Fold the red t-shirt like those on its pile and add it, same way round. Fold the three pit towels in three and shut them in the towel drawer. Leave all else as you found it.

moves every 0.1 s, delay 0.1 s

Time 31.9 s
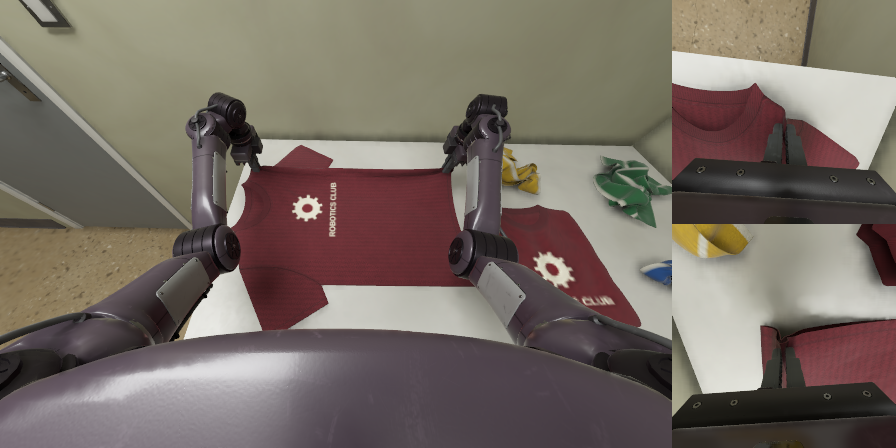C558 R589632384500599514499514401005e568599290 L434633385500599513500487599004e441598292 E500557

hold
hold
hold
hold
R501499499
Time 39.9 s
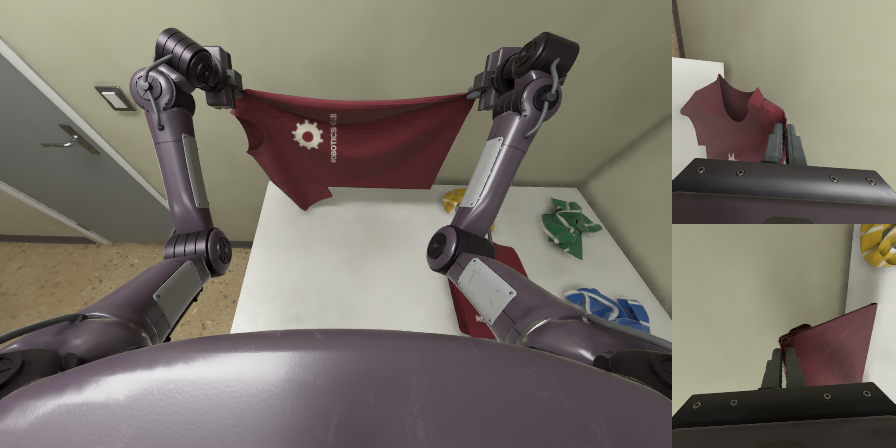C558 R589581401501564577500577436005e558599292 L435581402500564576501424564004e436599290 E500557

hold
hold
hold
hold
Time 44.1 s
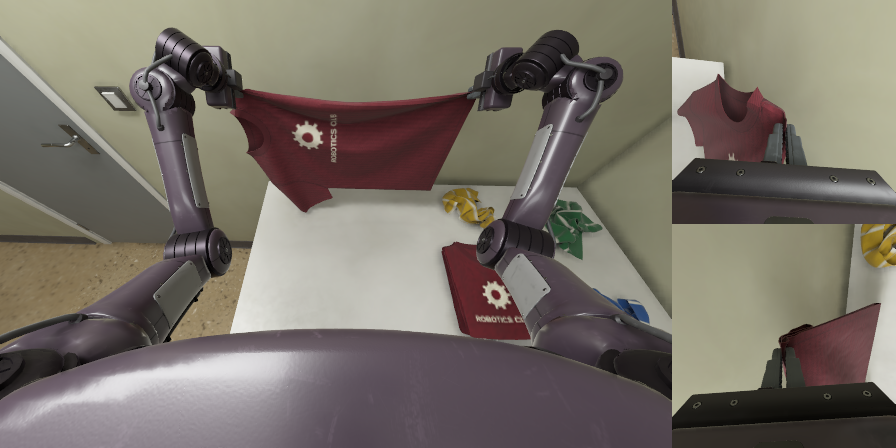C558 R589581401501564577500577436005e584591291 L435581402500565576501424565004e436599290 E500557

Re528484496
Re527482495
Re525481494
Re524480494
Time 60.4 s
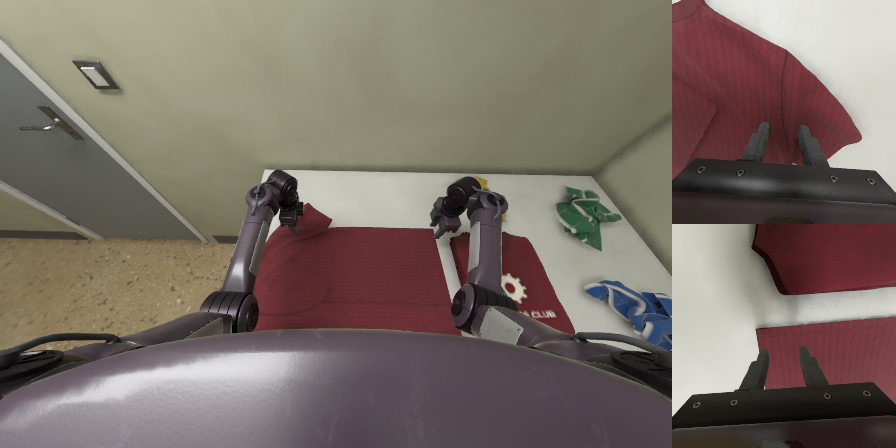C558 R589676351500600500499500400040e569617268 L462674354500600500500500600039e448618267 E500557

hold
hold
hold
hold
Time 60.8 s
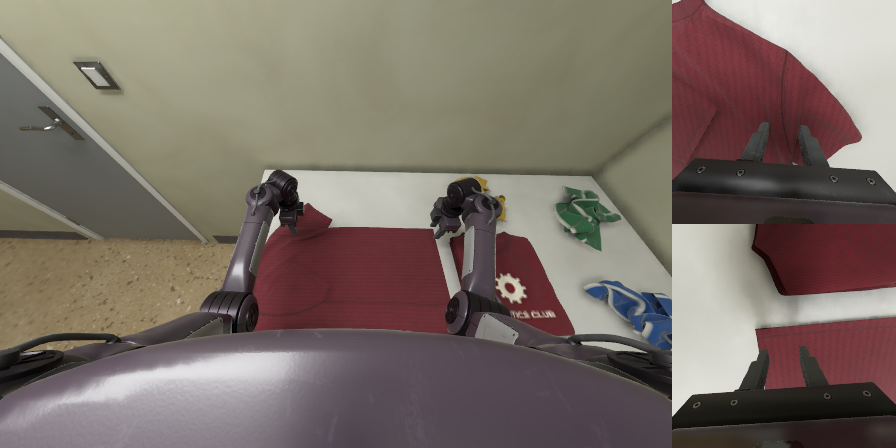C558 R589677351500600500499500400040e568618266 L463674354500600500500500600039e448618267 E500557

R499498499e499502502
Re498505503 L499498498e502505503
R499498499e497509504 Le503509502
Re496512504 Le504511503
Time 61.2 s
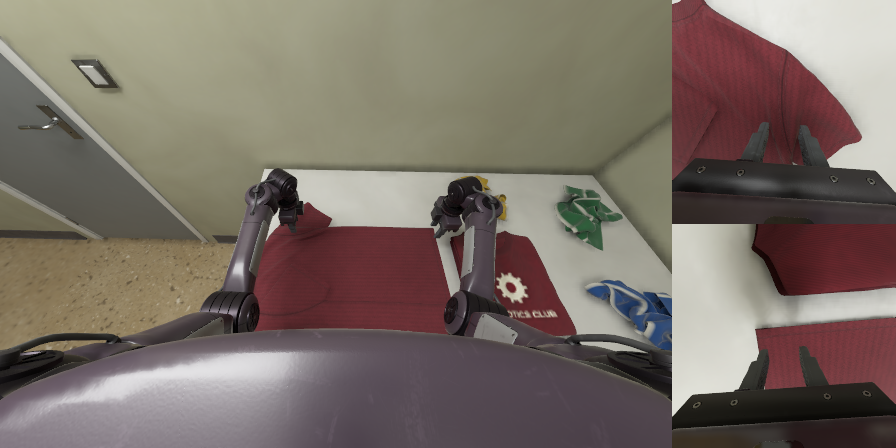C558 R589675351500600500499500400040e568618266 L462672354500600500500500600039e449618267 E500557

Re495514505 L500499499e505514503
Re494516506 Le506516504
Re494517507 Le506517504
Re494516507 Le506516505
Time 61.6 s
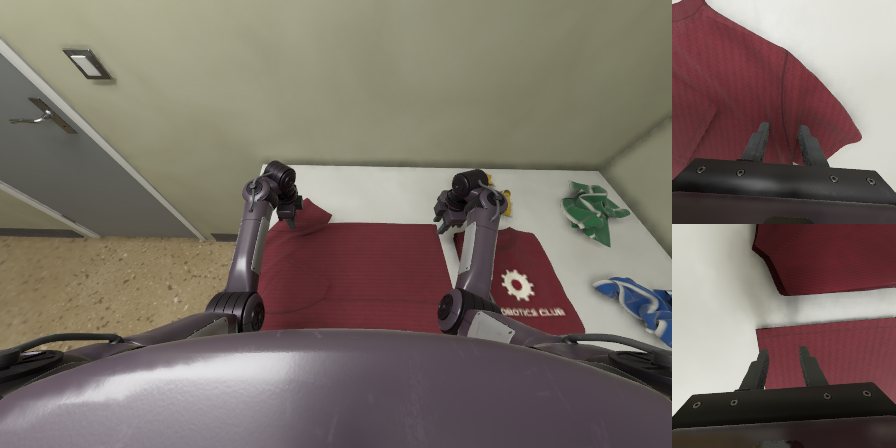C558 R589666351500600500499500400040e564618268 L463663354500600500500500600039e452618267 E500557

Re495516507 L499499499e506515505
Re495515507 Le506514505
Re497512506 Le505512505
R499499499e498510505 L499500499e503510505
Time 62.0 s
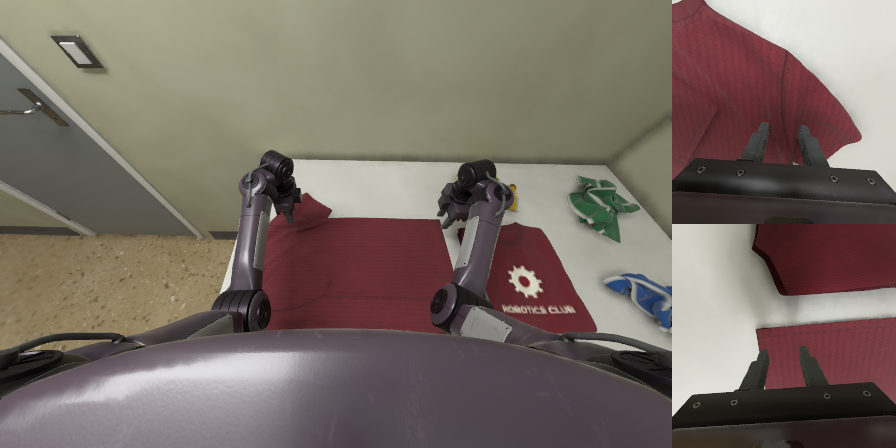C558 R589658351500600500499500400040e561617270 L462656354500600500500500600039e455617268 E500557

R499500499e500507505 Le502507504
Re501503504
hold
hold
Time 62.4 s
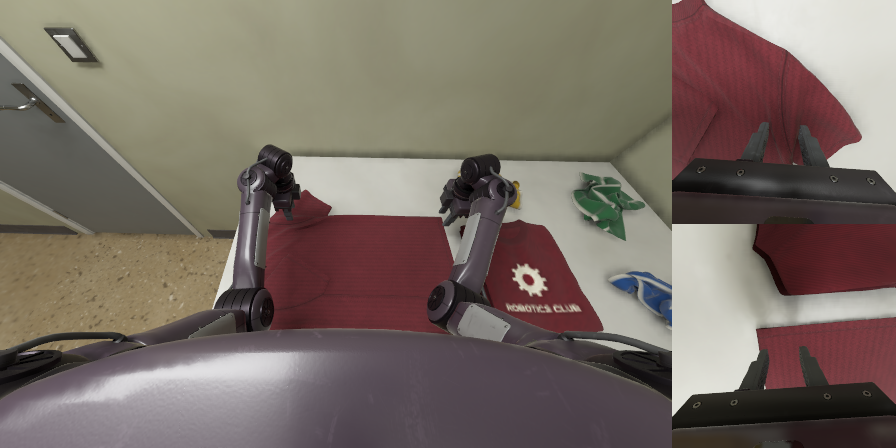C558 R589656351500600500499500400040e560617271 L462653354500600500500500600039e456617268 E500557

R499502501 L502504512
R500505503 L505508525
R500507505 L506510531
R500507504 L506510531
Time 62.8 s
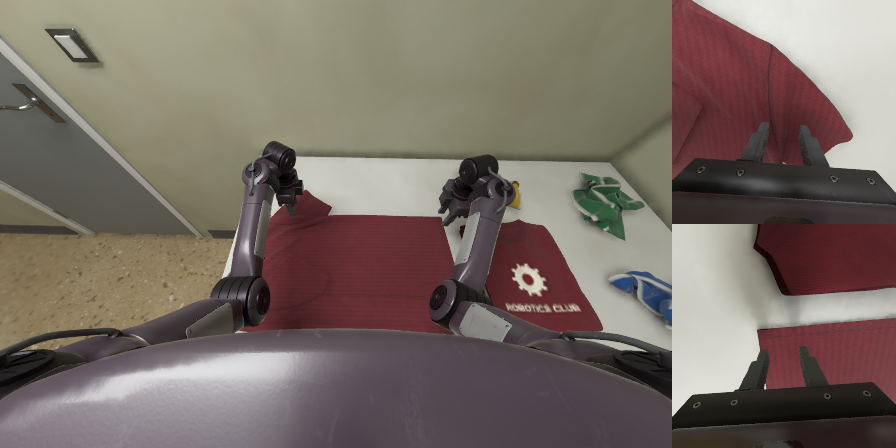C558 R589658353500600500499500400040e561616271 L464656364500600499500501600039e453612277 E500557

R500505503 L506508529501500500500
R499505503 L505508528
R499505504 L505508529
R500505504 L505508528
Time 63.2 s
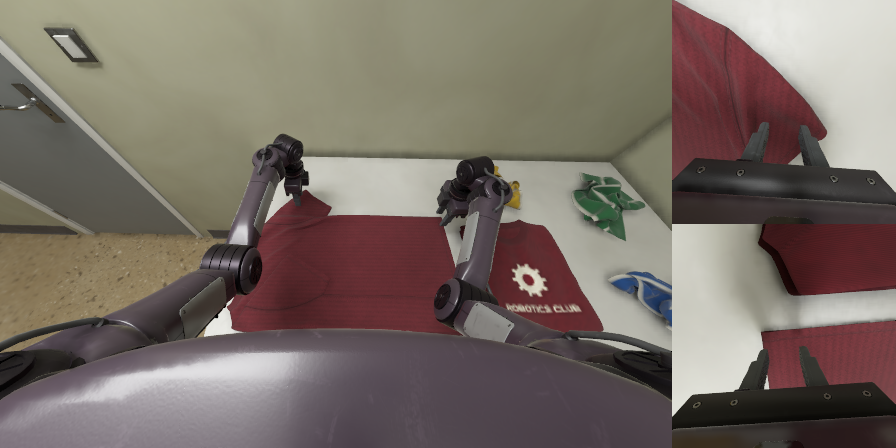C558 R589661355500600500499500400040e564616272 L467661377500600499500501600039e450601290 E500557

R500503502 L502504517
hold
R499498498500500500500
L499499497
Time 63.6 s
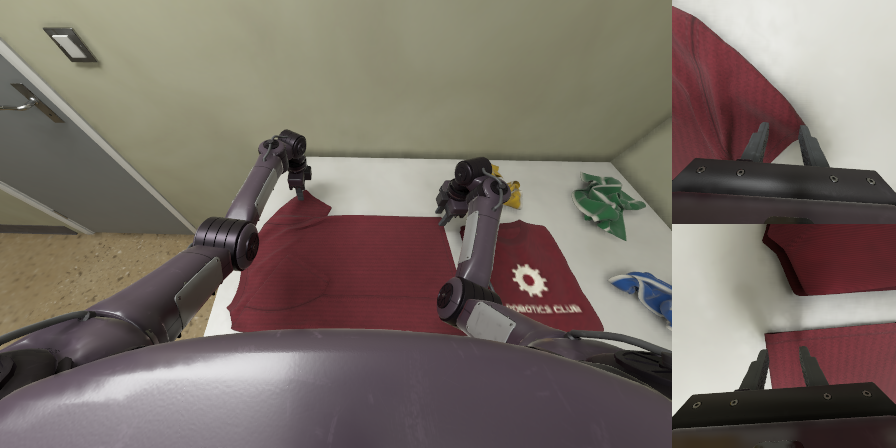C558 R589662355500600500499500400040e564615272 L468662381500600500500500600039e450595294 E500557

hold
hold
hold
L500498497
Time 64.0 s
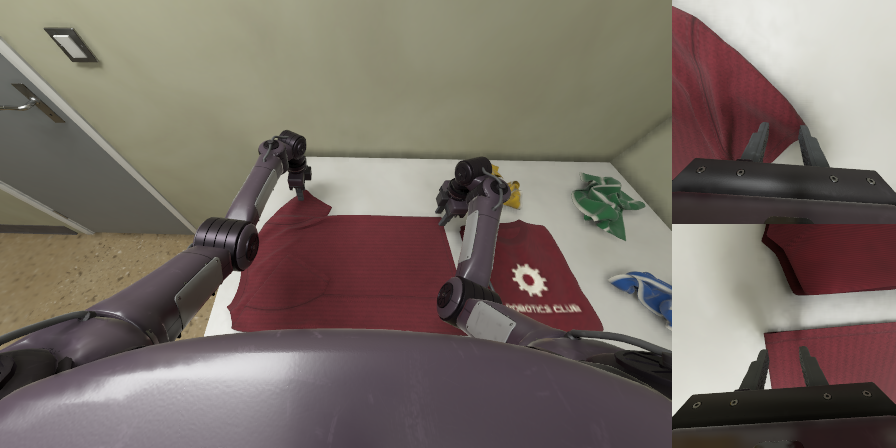C558 R589662355500600499499499400040e564615272 L468662382500600500500500600039e450595294 E500557

R500498498 L500497496
L499498496
hold
L499499498
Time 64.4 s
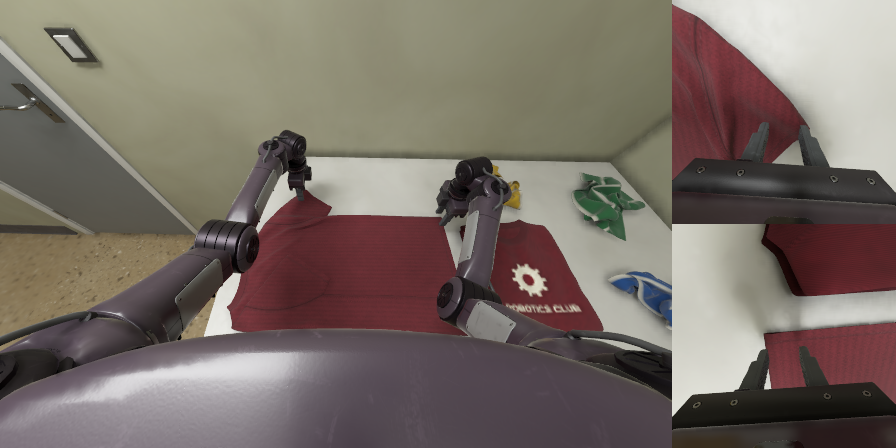C558 R589662355500600500499500400040e564615272 L468662381500600500500500600039e450596294 E500557

hold
R499500499 L500500498
R499506499e502506502 L500506498e500504503
R499512499e502513502 L499512498e500511502
R499514499e502514502 L499514498e500512502
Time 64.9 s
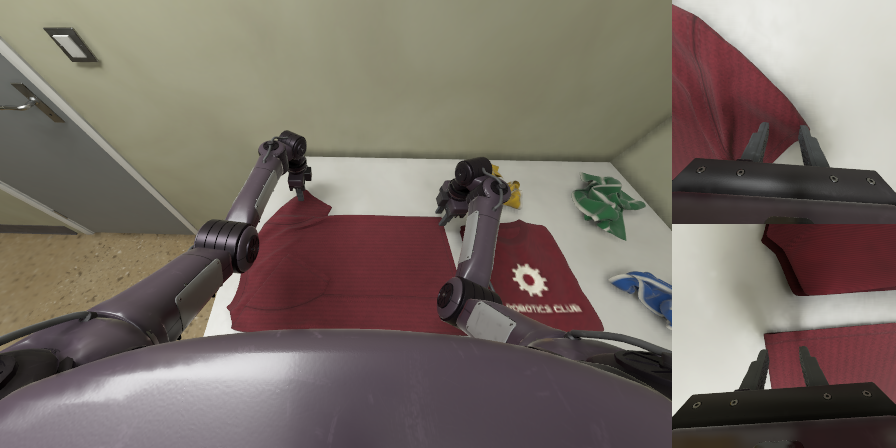C558 R589662355500600499499499400040e564616272 L468662381500600500500500600039e450597294 E500557

R499508499e502509503 L499508499e500506503
Le500500503
hold
L500499497
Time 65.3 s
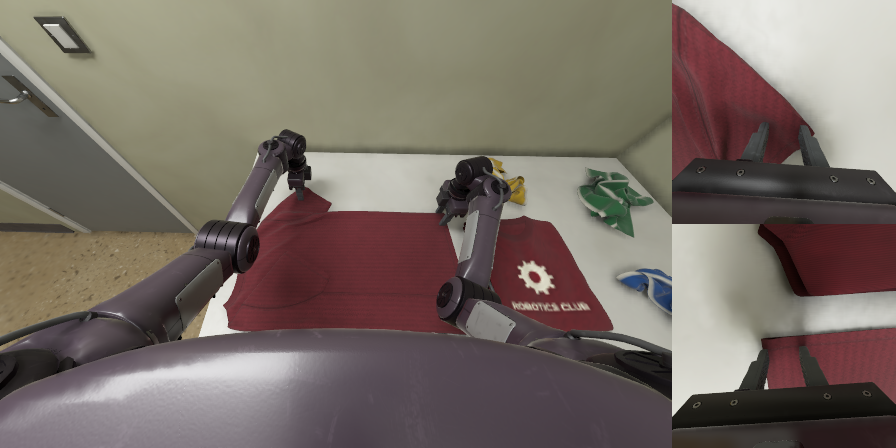C558 R589661355500600500500500400040e564615272 L468661381500600500500500600039e450596293 E500557

hold
hold
hold
R500500499 L500501499
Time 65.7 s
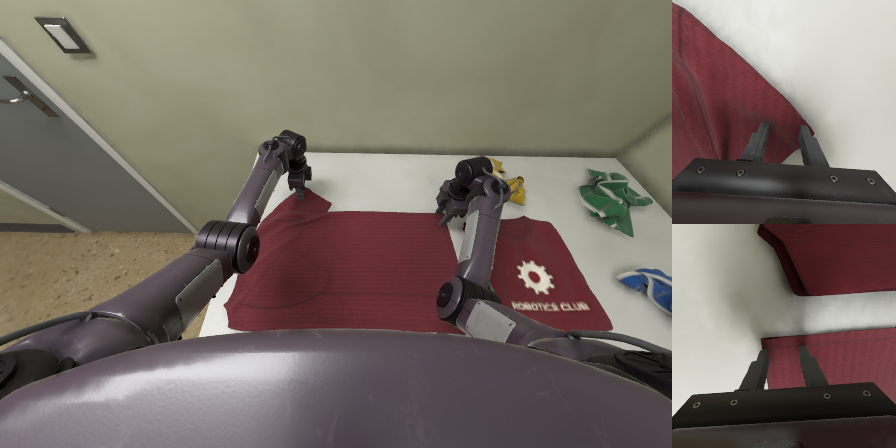C558 R589662355500600499499499400040e564615272 L468661381500600500500500600039e450596293 E500557

R500502499 L501502500
R499502500 L501502500
R499502500 L501502500
R499502500 L501502500
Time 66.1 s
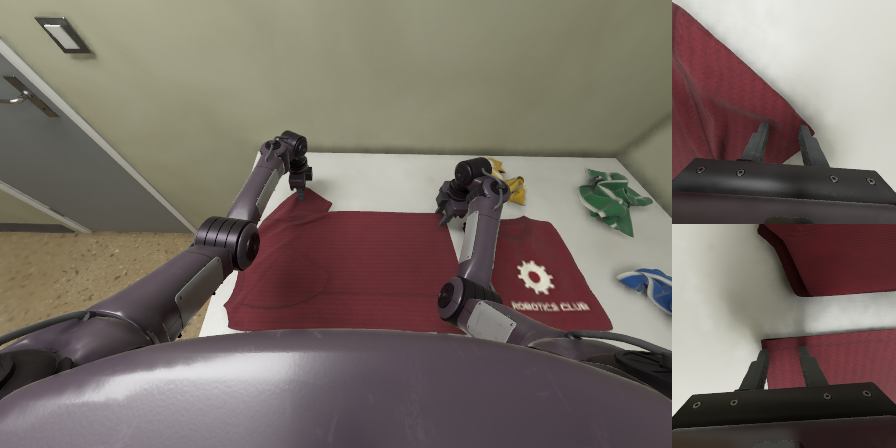C558 R589663356500600500499500400040e565615272 L469663382500600500500500600039e450594295 E500557

R499502499 L501501500
L501500499
L500500498
hold
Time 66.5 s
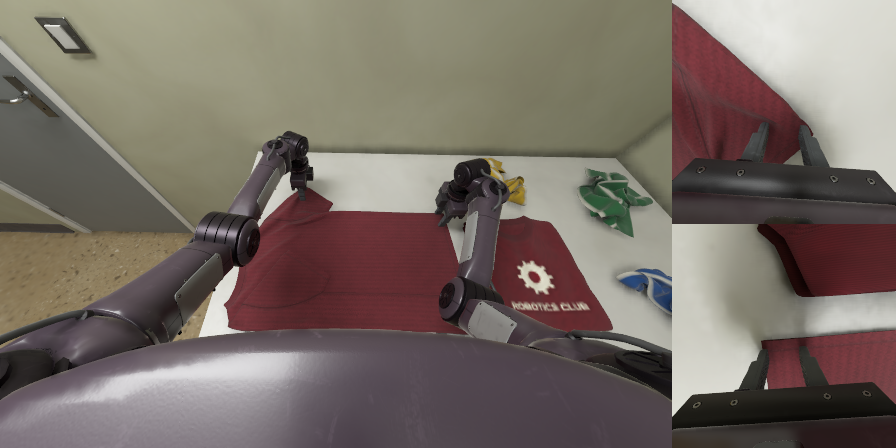C558 R589664356500600500499500400040e565615272 L469663383500600500500500600039e451592296 E500557

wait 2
L499500497
R500500499 L499502497
L499503498
R499500499 L499504497
R499501500
L499505497
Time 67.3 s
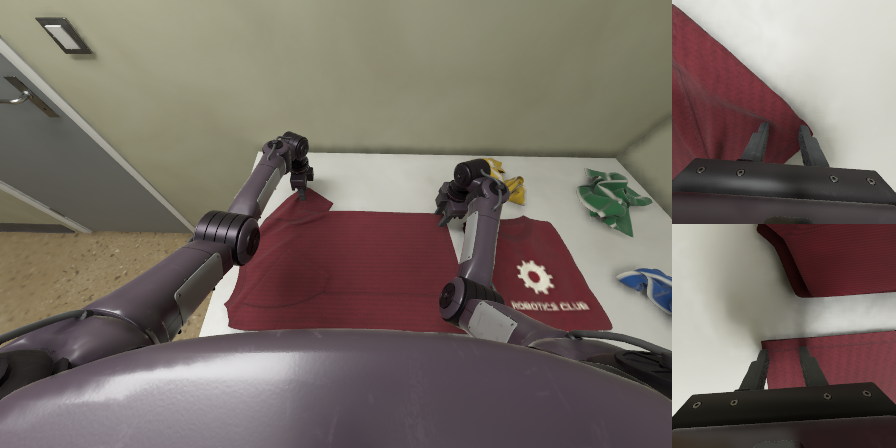C558 R589664356500600500499500400040e566615273 L469664383500600501500499600039e451592297 E500557

R499501499500500500492 L499505497500500500493
hold
L499504497
L499504497499500500504
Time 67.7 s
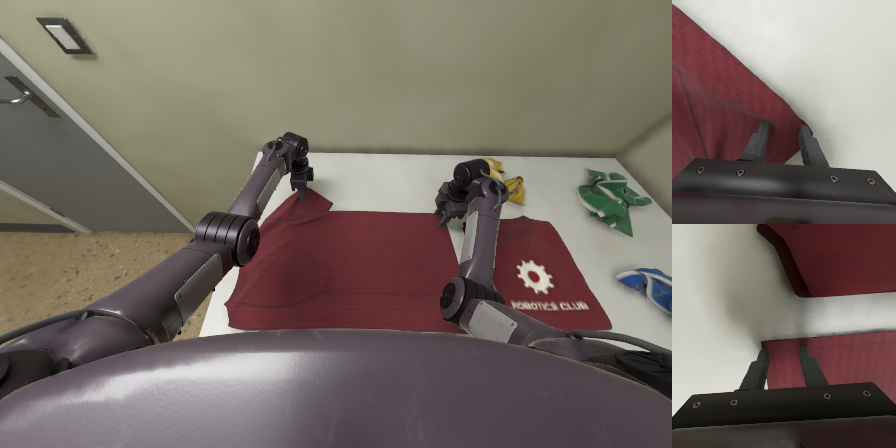C558 R589664356500600500499500400036e566615273 L469664384500600502500498600039e451592297 E500557

R499501500
L499504496
hold
hold
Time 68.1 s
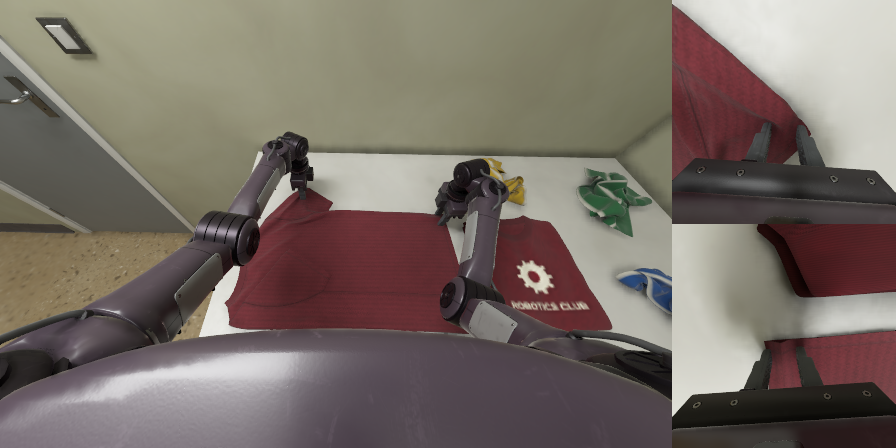C558 R589664356500600499499499400032e566615273 L469664384500600501500499600033e451592296 E500557

R499502499501500500495 L499504496499500500494
hold
R499501499
hold
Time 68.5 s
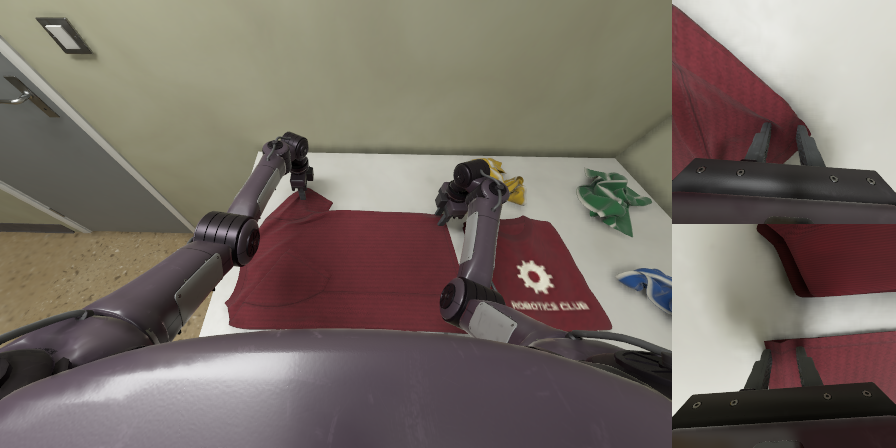C558 R589664356500600500499500400028e566615273 L469664384500600502500498600033e451592297 E500557

R499502500
hold
R499502499500500500494 L499504496499500501494
hold
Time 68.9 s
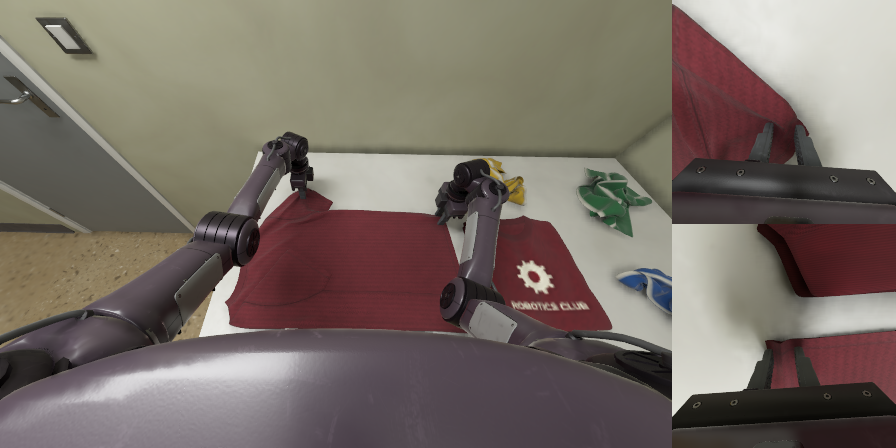C558 R589664356500600500499500400022e566615273 L469664384500600502500498600022e451592297 E500557

hold
hold
R499501499500500500494 L499505495499501500493
hold
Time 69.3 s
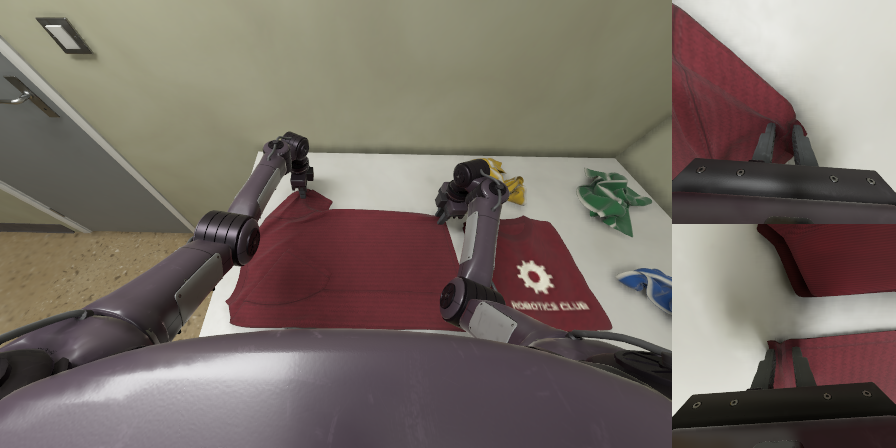C558 R589664356500600500499500400016e566615273 L469664384500600502500498600016e451592297 E500557

hold
R499502499
R499502499500500500494 L499504496498500500494
R499501499
L499505496
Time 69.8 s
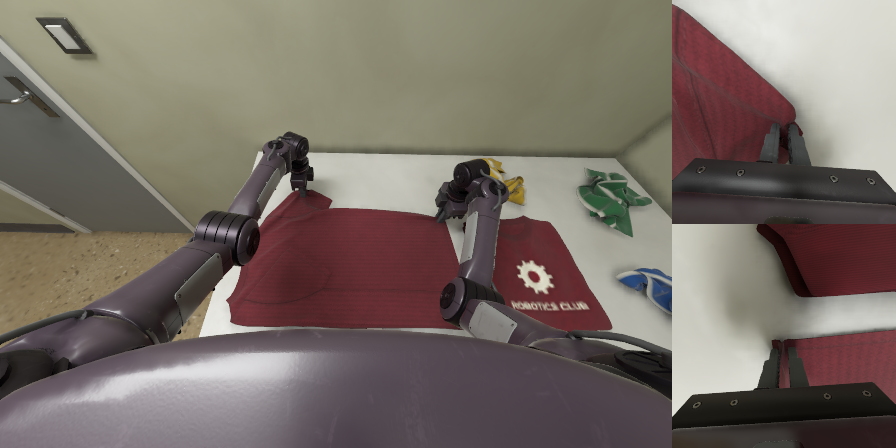C558 R589664356500600500499500400010e566615273 L469664384500600501501499600010e451591297 E500557

hold
R499502499500499500497 L499504495500500500497
R499502499500499500497
hold
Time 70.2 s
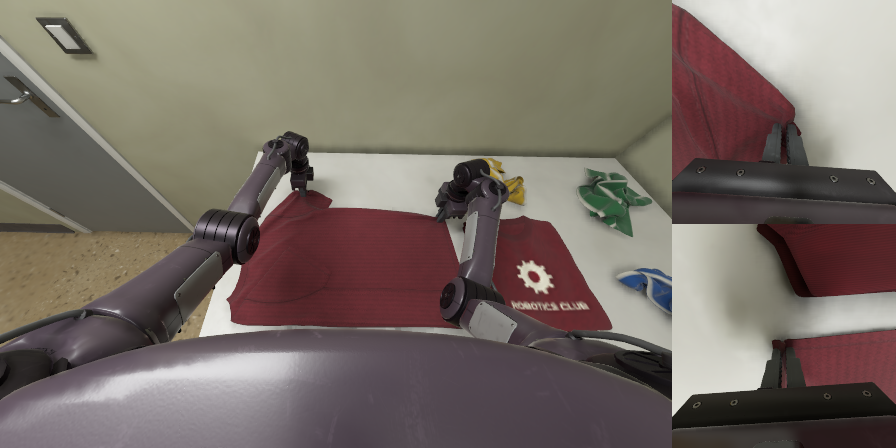C558 R589664356500600500500500400006e566615273 L469664384500600501501499600007e451592296 E500557

hold
hold
hold
hold
R499502499
hold
hold
hold
hold
R499503499 L499504496
hold
R499502499
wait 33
R499503499
hold
R499502499
hold
hold
hold
hold
hold
hold
hold
hold
hold
hold
Re503497504
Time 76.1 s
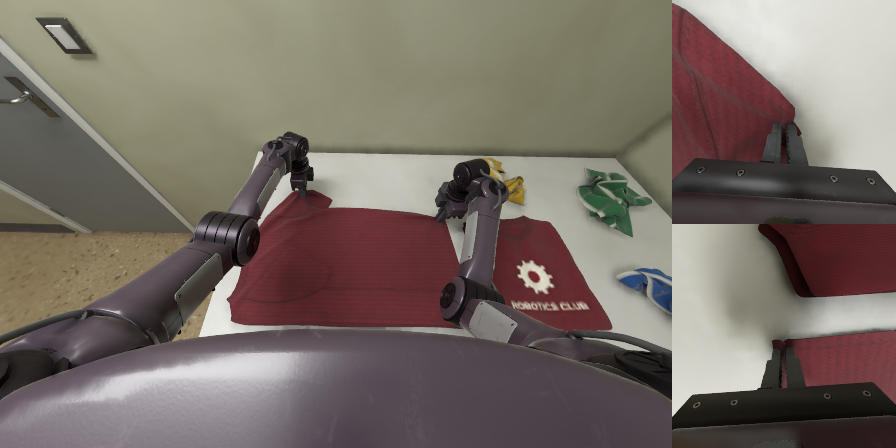C558 R589664356500600500500500400006e566615273 L469664384500600501501499600007e451592296 E500557

hold
Re505495507
R499501499501500501500 L499503496
R499498498503500501500e501499501 L499495494501500500500
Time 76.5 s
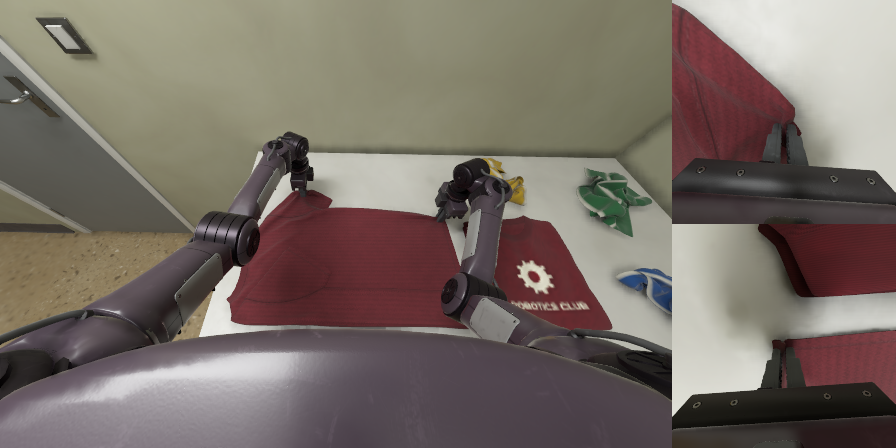C558 R589664356500600500500500400005e566614275 L469664384500600501501499600007e451592296 E500557

R499493497505500500495 L499486492504499500500
R498490496506501500500 L499480492505499500495
R498488496507501500500 L499478491505500500500
R499490495506500500500 L499479490505500500500
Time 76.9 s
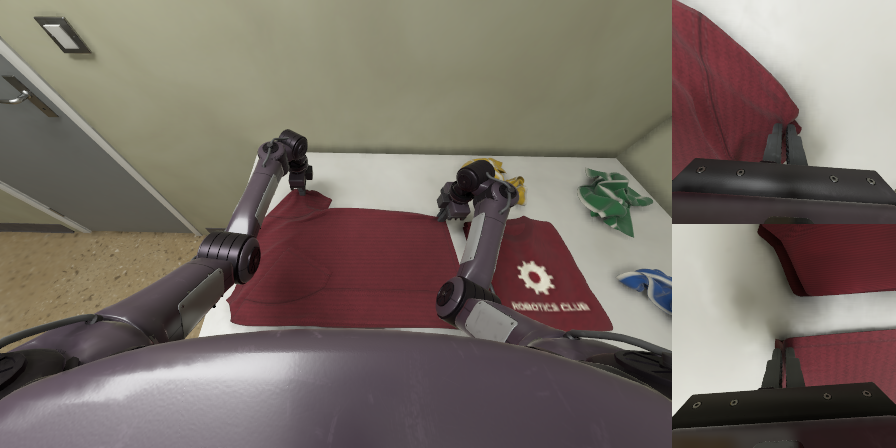C558 R589661355500600508499508400005e564615272 L469658380500600507500493600005e450600290 E500557

R499491495505500500500 L499481489505500500500
R500491495505500500500 L499483489505500500500
R500491495506500500500 L499483488506500500500
R500492494506500500500 L499484485505500500500
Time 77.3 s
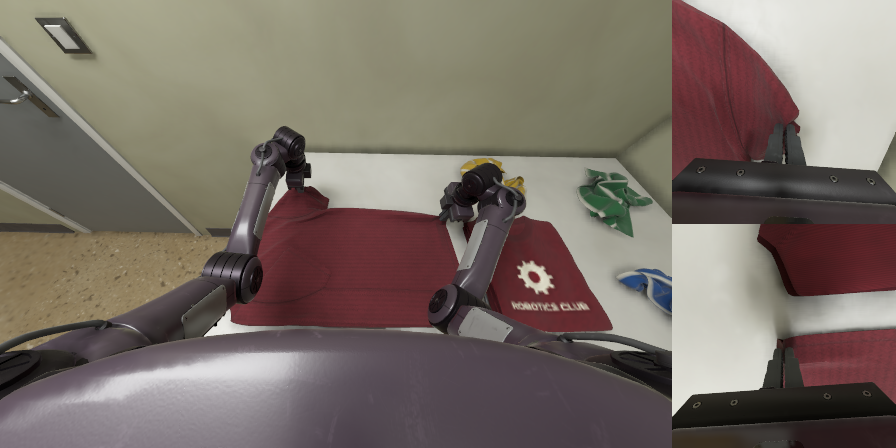C558 R589657353500598517499517402002e559618268 L469649376500599517500483599003e450609281 E500557

R499493493505500500500 L499485484505500500500
R499492493505500500500 L499486485505500500500
R499493493505500500500 L499486484505500500500
R499494493505500499500 L499488483505500500500
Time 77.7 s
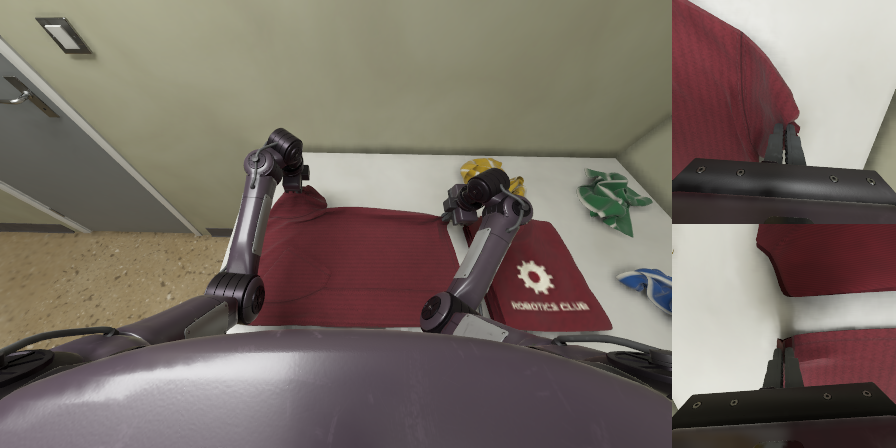C558 R589655351499597524499524403002e556619265 L469643370500597523500477597003e451613275 E500557

R500494492505500499500 L499489482504500500500
R499494492505500500500 L499489481504500500500
R499494492505500500500 L499490481505500499500
R500496491504500500500 L499492481505500499500
